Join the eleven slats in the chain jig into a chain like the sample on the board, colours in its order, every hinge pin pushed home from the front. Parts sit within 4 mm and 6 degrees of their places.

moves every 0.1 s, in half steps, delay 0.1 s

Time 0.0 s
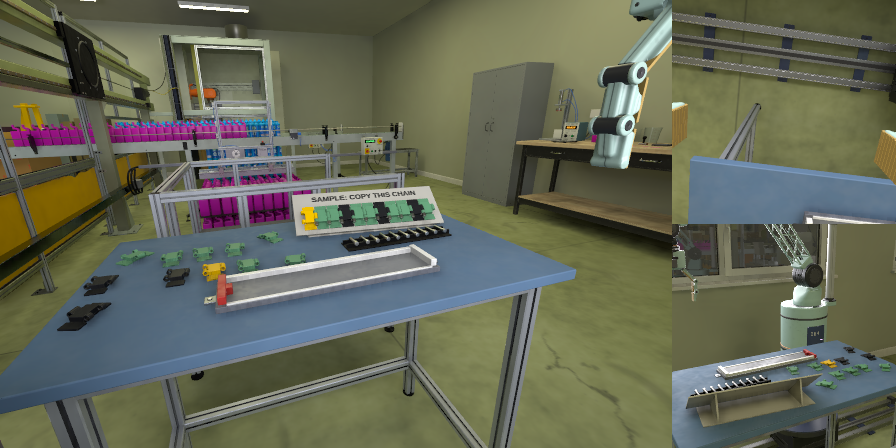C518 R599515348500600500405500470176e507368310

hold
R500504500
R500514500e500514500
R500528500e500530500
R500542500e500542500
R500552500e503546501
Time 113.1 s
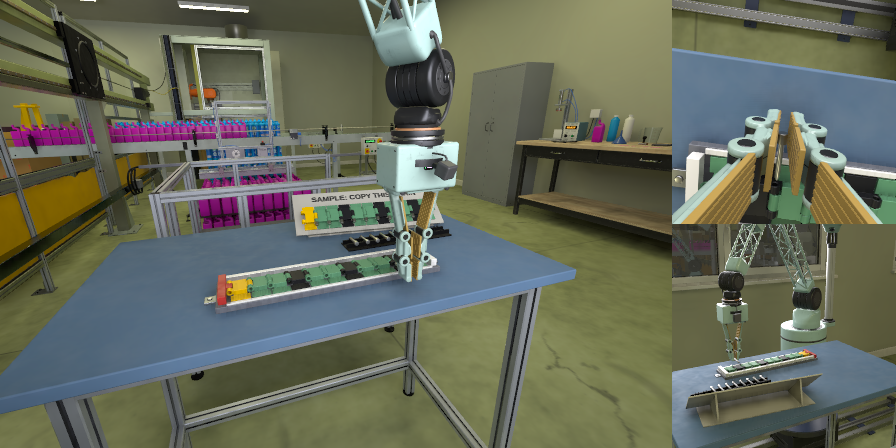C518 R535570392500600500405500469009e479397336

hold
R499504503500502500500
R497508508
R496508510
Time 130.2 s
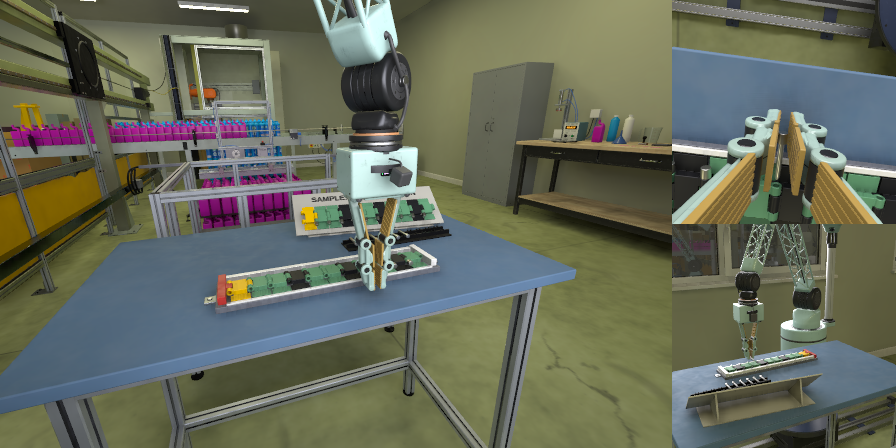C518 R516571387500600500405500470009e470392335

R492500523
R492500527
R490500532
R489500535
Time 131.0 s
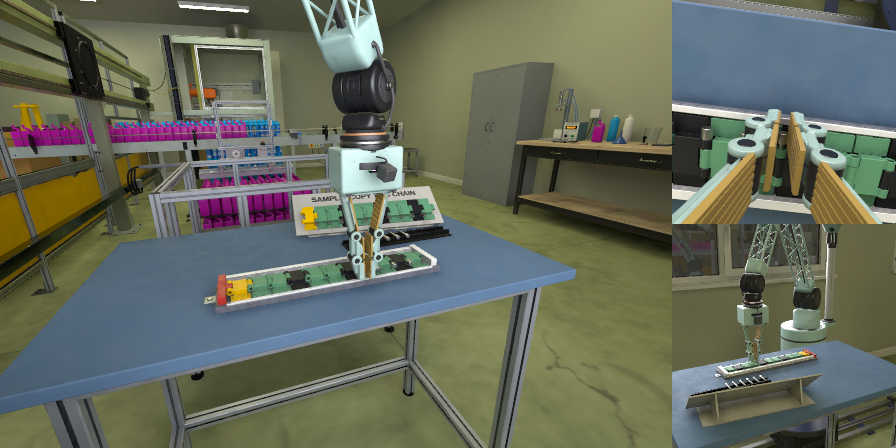C518 R512571399500600499405500470009e468394342

R500500504503500501500
hold
hold
R501500502502500499514
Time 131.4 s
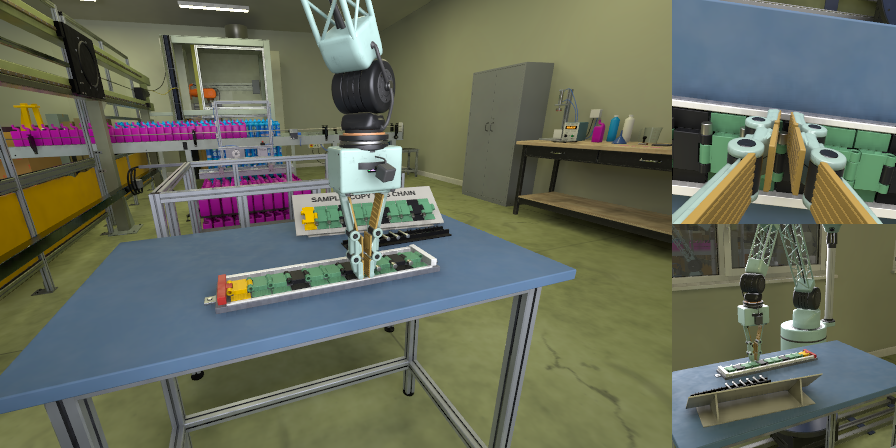C518 R512571399500600500405500470009e468394342

R502500499502500499507
hold
hold
hold
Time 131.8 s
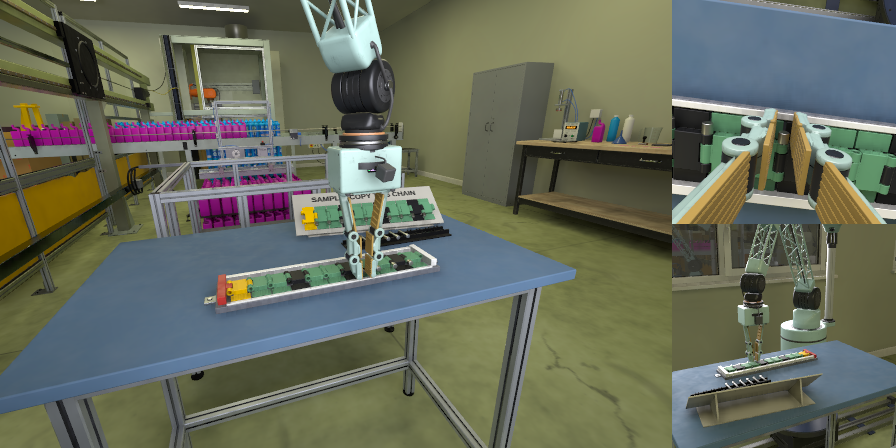C518 R512571399500600500405500470017e468394341

hold
hold
R499486498
R502470499
R505458507
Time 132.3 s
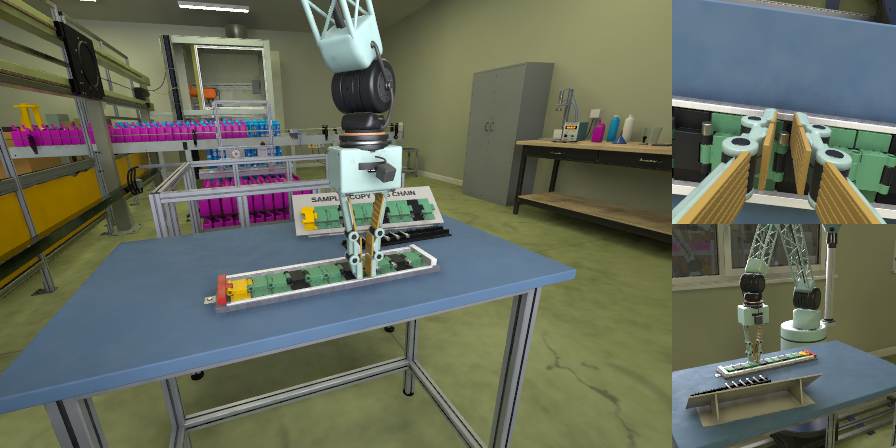C518 R512571399500600500405500470017e467393341

R510462520
R527478543
R546492568
R562504591
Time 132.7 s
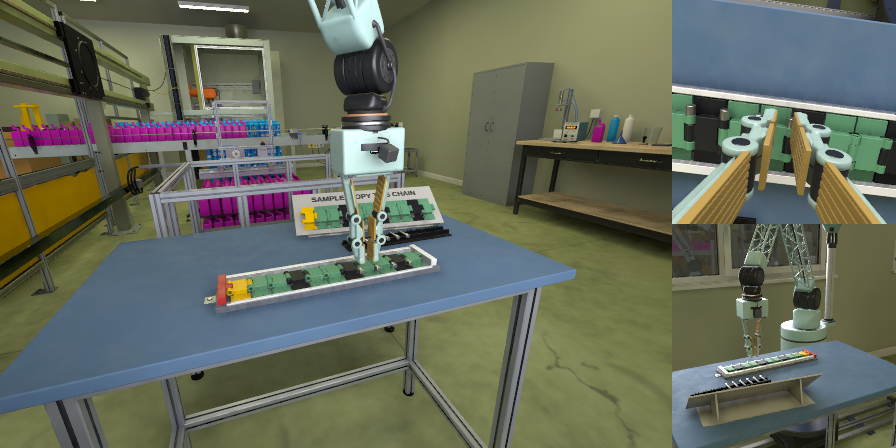C518 R515563403501600501405501470017e466392339

R570504605
R574504610
R574502610502498499500
R575502612
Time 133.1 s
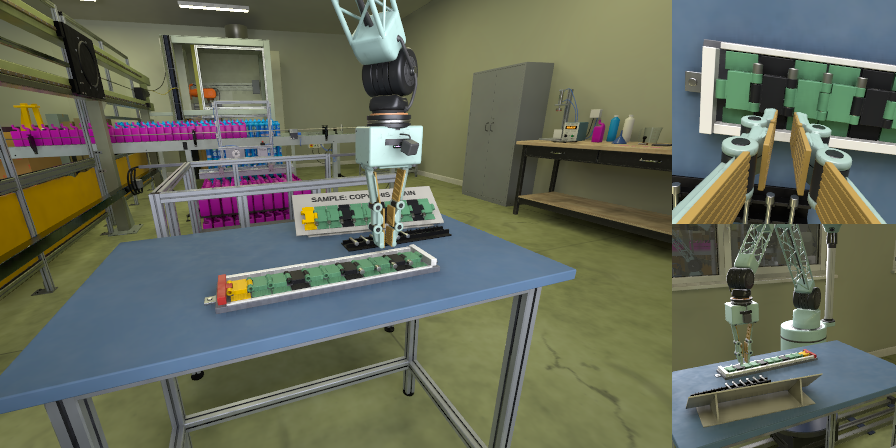C518 R530563425499600499405499470017e477406355

R574508610
R568514600
R557520584
R537518558
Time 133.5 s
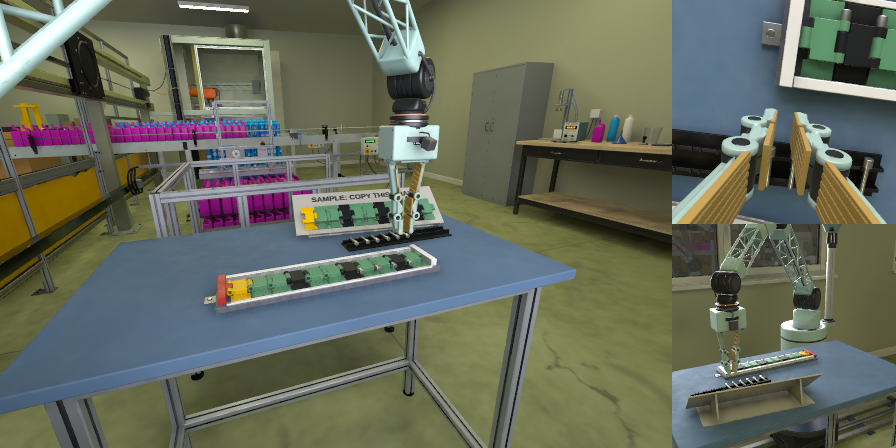C518 R543564444498600498405497469017e484418365

R519514531
R507506512
hold
hold
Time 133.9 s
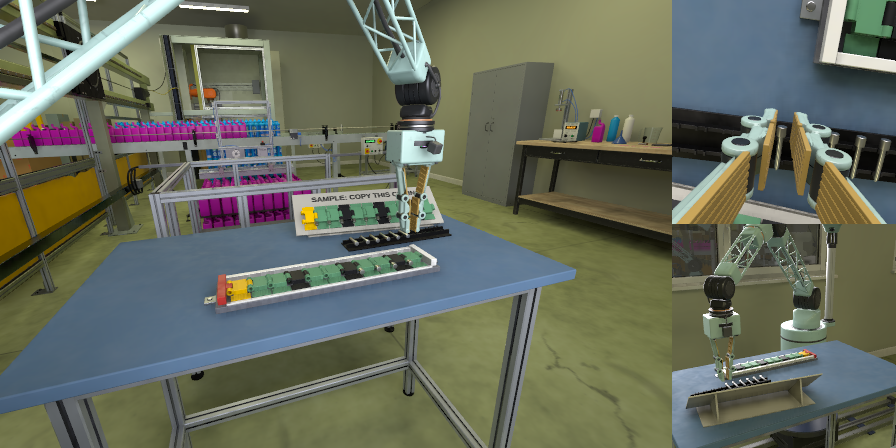C518 R548567453499600499405499469017e487425371

hold
R500512500
R500522500
R500528500
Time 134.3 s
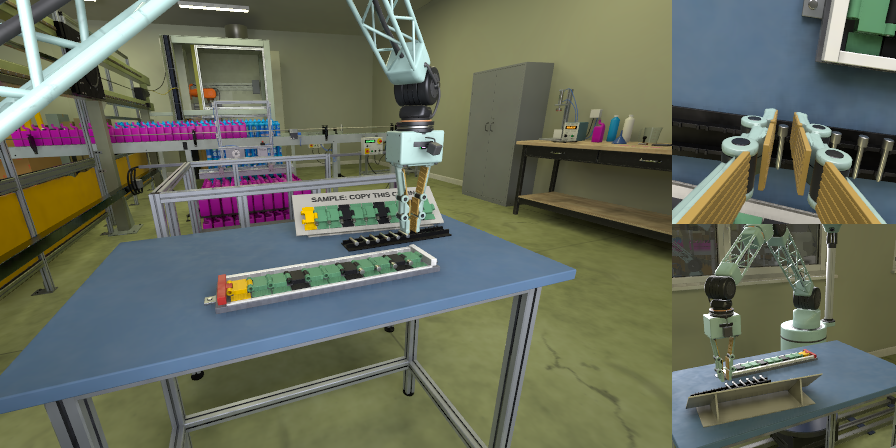C518 R548567453500600500405500469017e487425370

R500522500
R500514500
R500506500
hold
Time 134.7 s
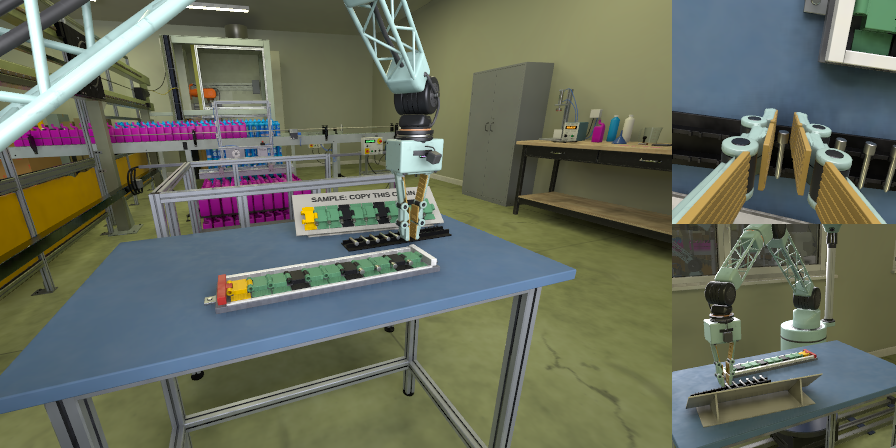C518 R549572453500600500405500469017e488427372

hold
R500500500500500500484
hold
hold
hold
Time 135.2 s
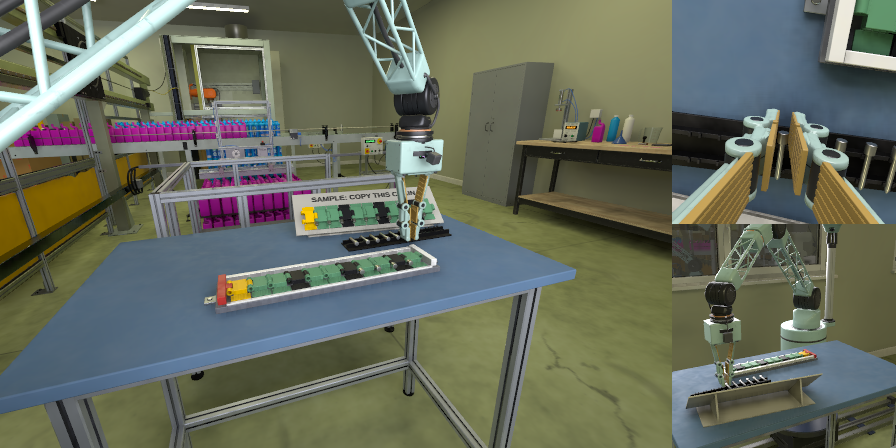C518 R548572453500600500405500469010e488427372

hold
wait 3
R500484500
R500468500
R497458493
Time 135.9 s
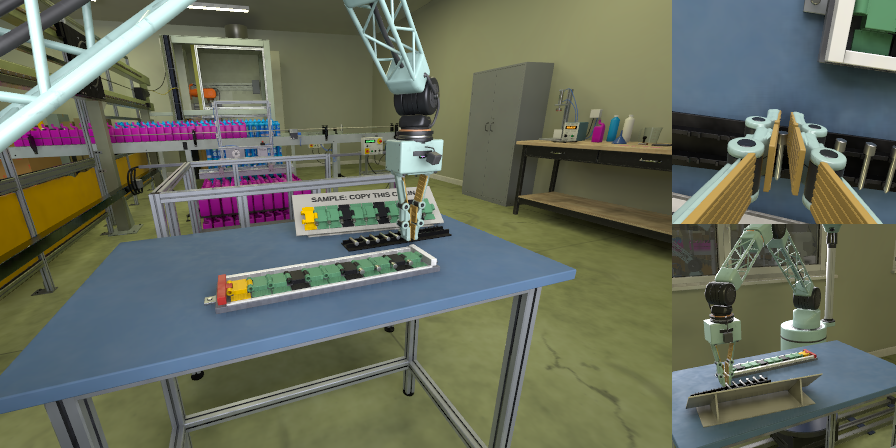C518 R548572453500600500405500469009e488426371

R490462482
R474476454
R457488429
R442500403
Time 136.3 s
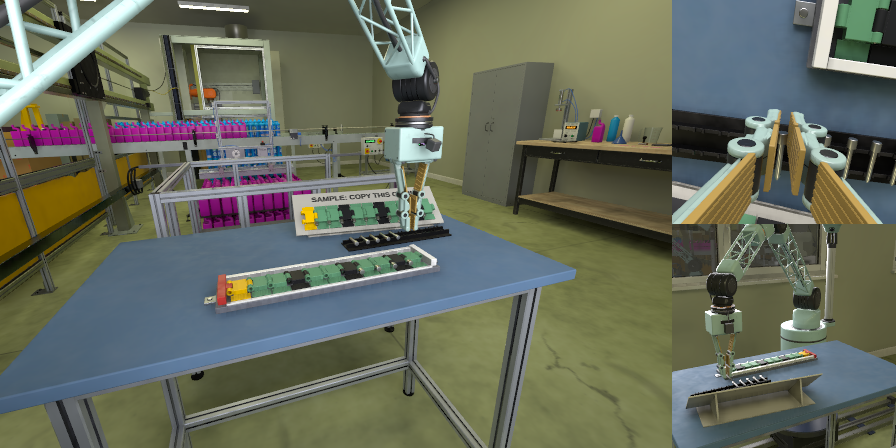C518 R546564448500600500405500469009e485420367

R436498388
R433498381
R431498382
R432500383
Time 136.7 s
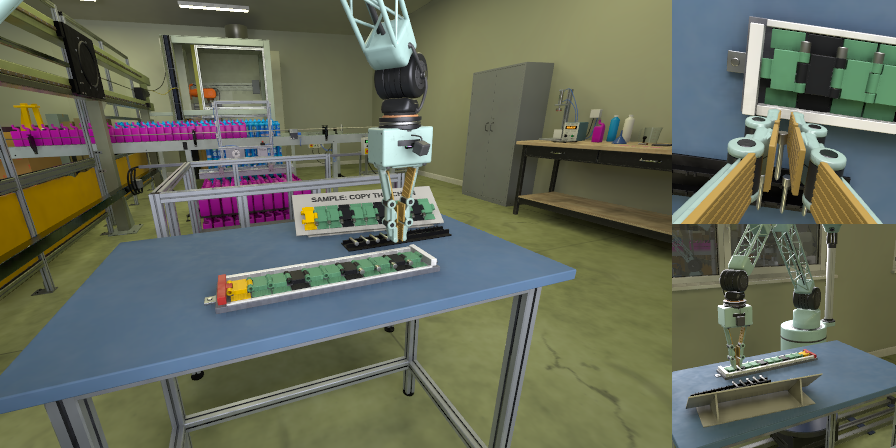C518 R532564424501600502405502469009e474401349

R432500383
R431504382
R432508385
R439520396
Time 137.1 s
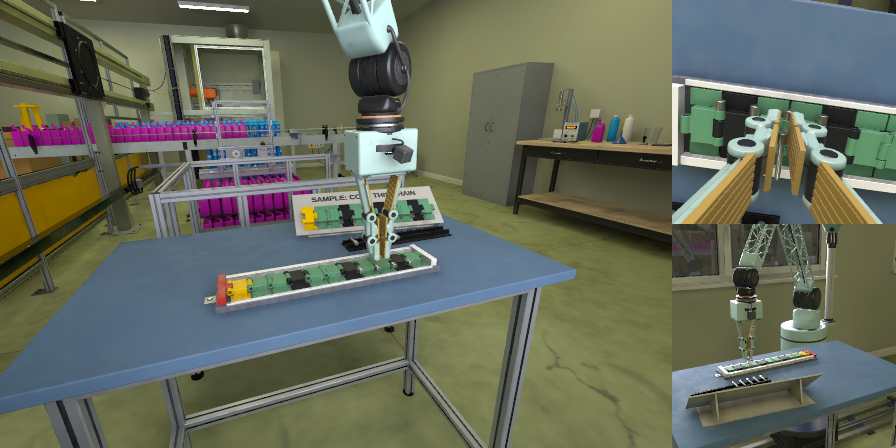C518 R519564403501600502405502469009e468393339

R450528412
R467526442
R482516468
R494508490
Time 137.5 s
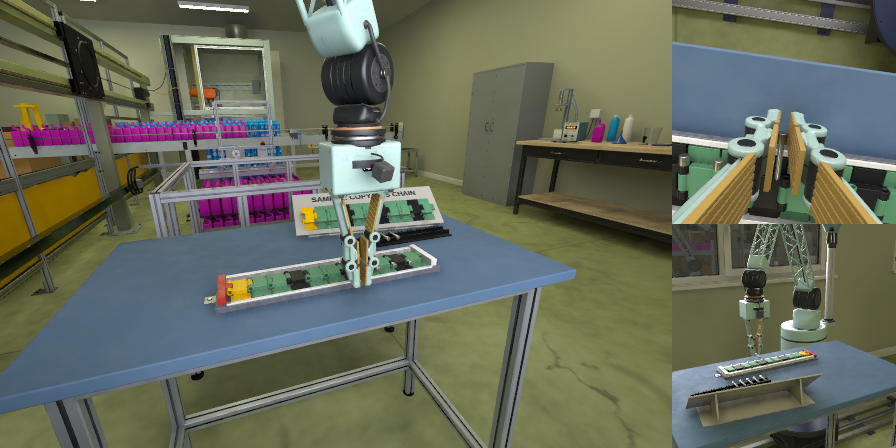C518 R509569384501600502405501469009e464388331

hold
hold
hold
R497504503
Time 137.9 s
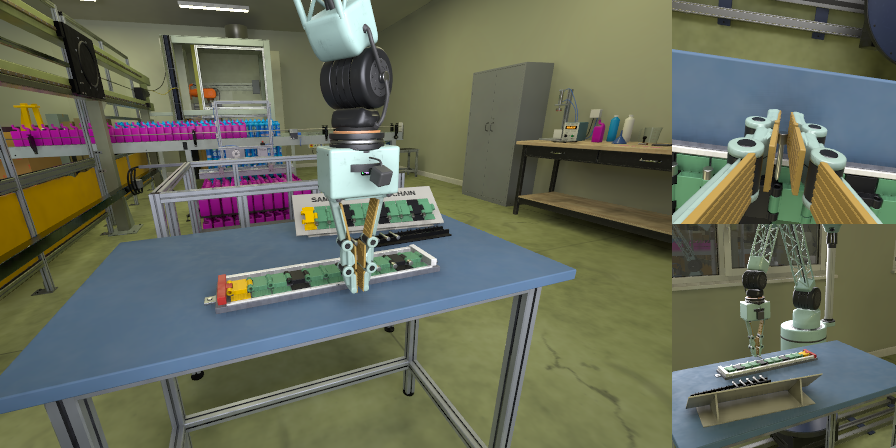C518 R508570383500600500405500469009e465388332

R494508507
R494510511
R495506513500502500500
R494502518
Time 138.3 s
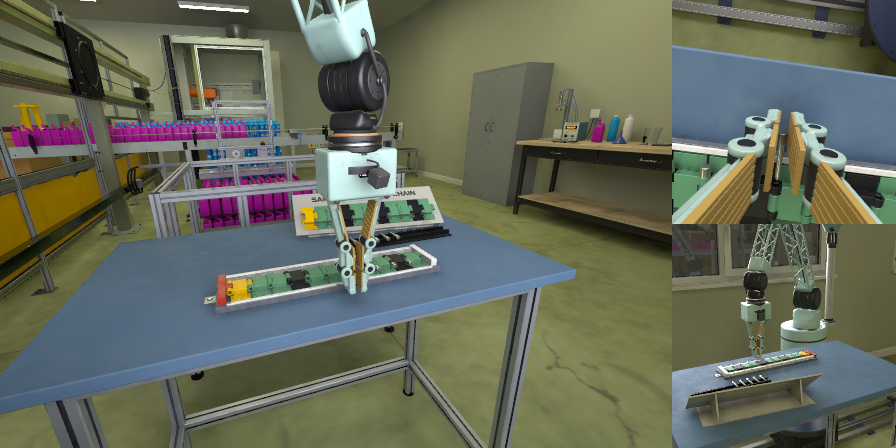C518 R507571384500600500405500469009e465389333

R491500521502500499500
R490500528
R488500533
R489500535
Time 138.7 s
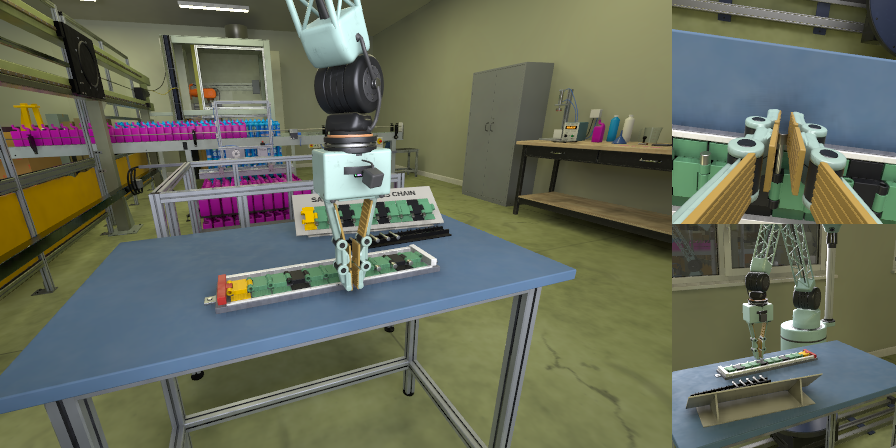C518 R505572390500600500405500470009e464390337

R490500532
R493500525
R494500518
hold
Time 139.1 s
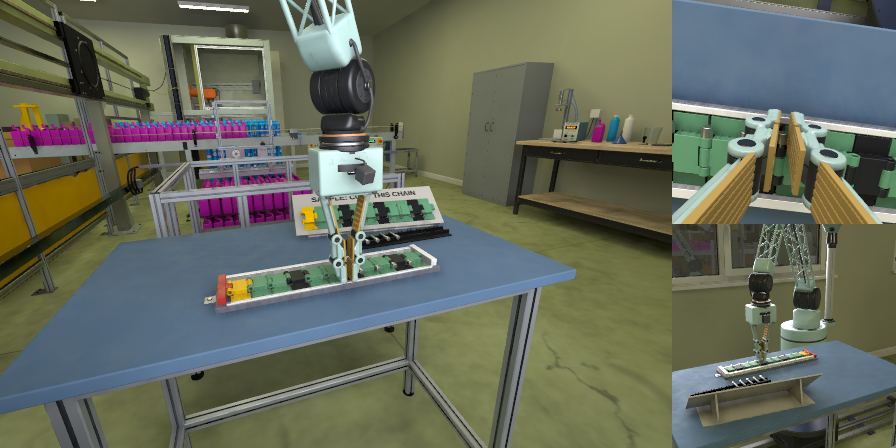C518 R503572395500600500405500470009e463391340

hold
R501500502503500501514
R500500500500500500507
hold
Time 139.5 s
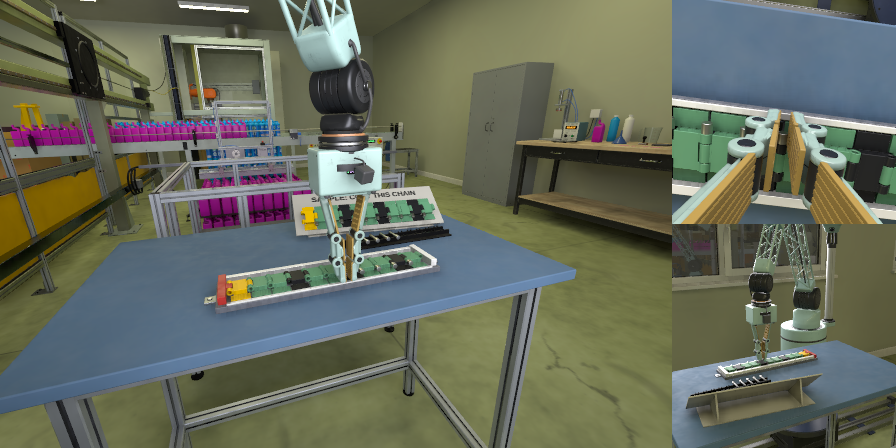C518 R503572396500600500405500470011e463391340

hold
hold
hold
hold
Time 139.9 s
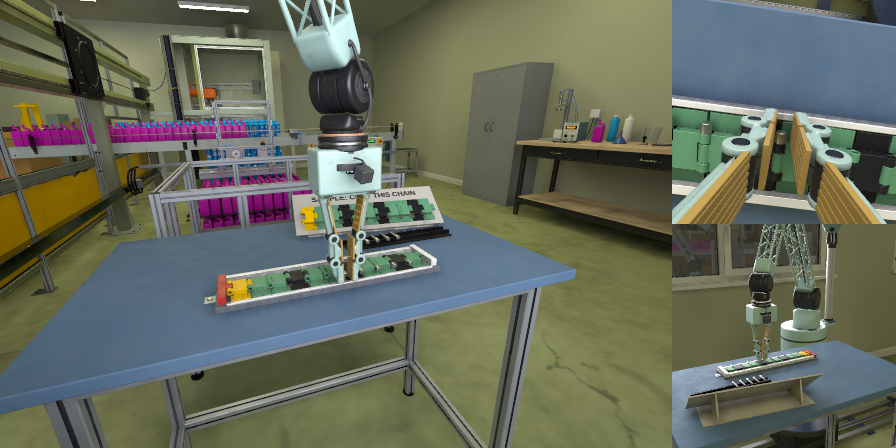C518 R503571396500600499405500469017e463391340

hold
R502486499
R504470498
R507458506
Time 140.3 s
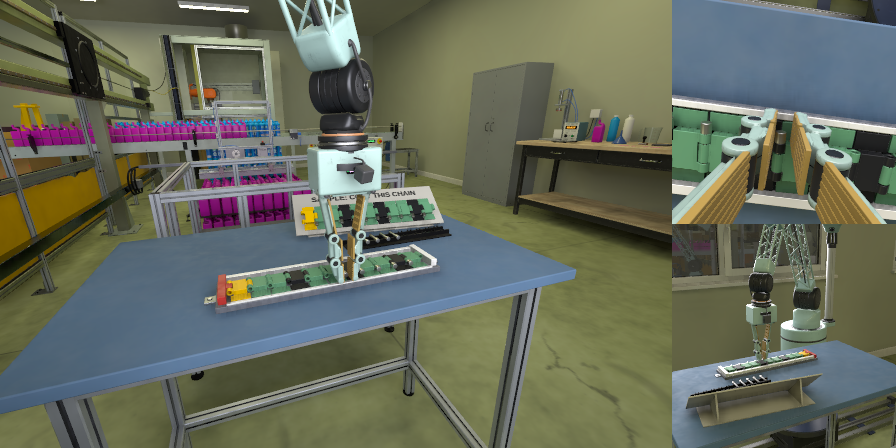C518 R503570396500600499405500469016e461390338

R512462519
R527478545
R546494569
R565504594
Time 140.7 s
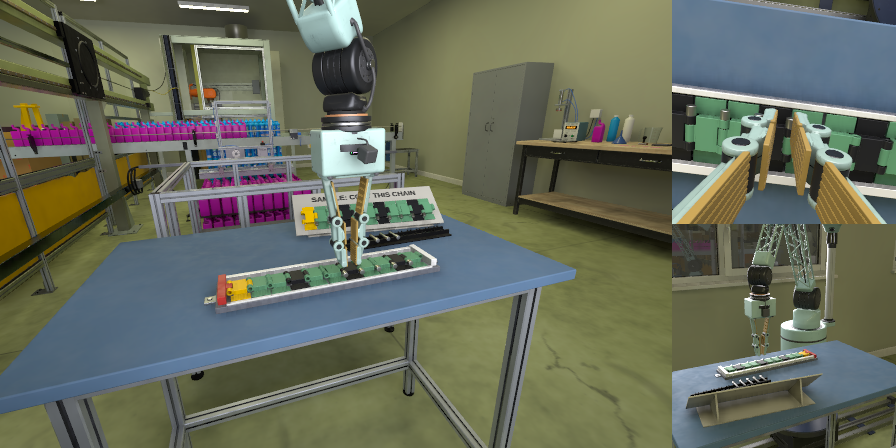C518 R506563400501600500405501470017e461389337

R575502605
R579502612
R579502612
R579504612
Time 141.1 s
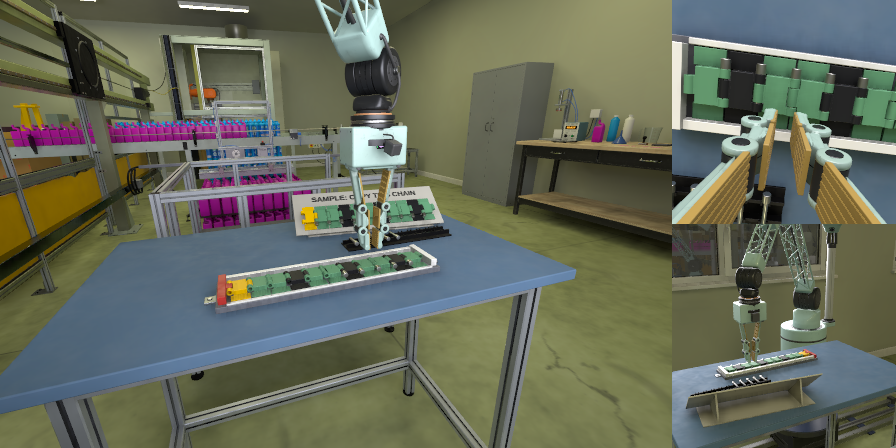C518 R522563423499600498405498470017e472403354

R579506610506498498500
R570514601
R559520584
R539520557
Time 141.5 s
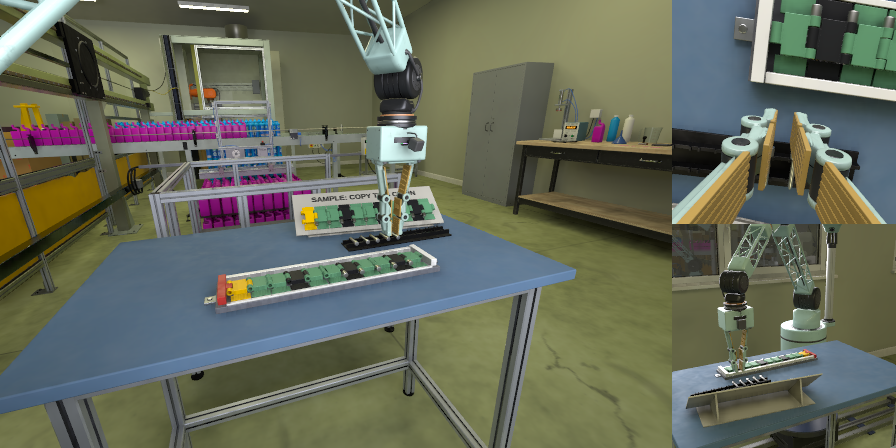C518 R536564442498600498405498469017e480414364

R521512530
R509504511
hold
hold
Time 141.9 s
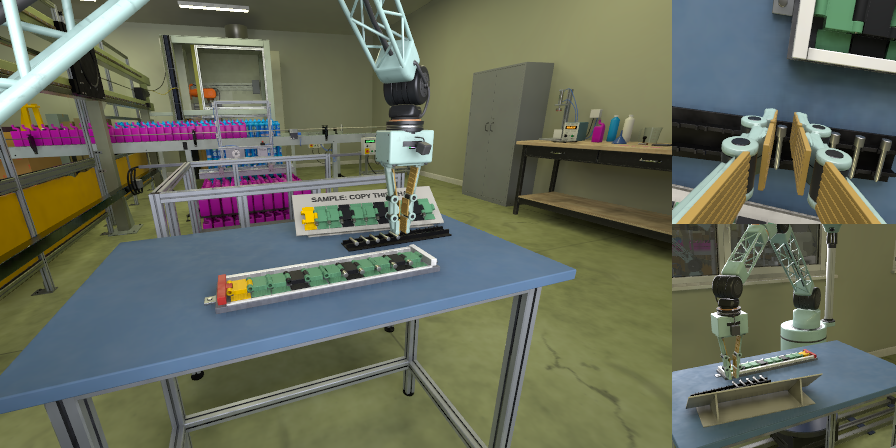C518 R541567450499600499405499469017e483421369

R500500500
R501502502
R501512502
R500522500
